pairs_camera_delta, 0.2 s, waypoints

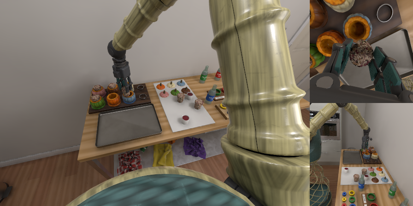R -185 -99 738, 0 71 71, 86 36 -36, 47. Base. Head -16 45. Camera 621, 0 -70 -71

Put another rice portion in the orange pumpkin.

position x=-51 y=-7 z=+4 rotation rx=+0.2 ry=-0.2 rz=+0.2 grip=-1 | base forward=+0 left=+0 turn_left=+0.0
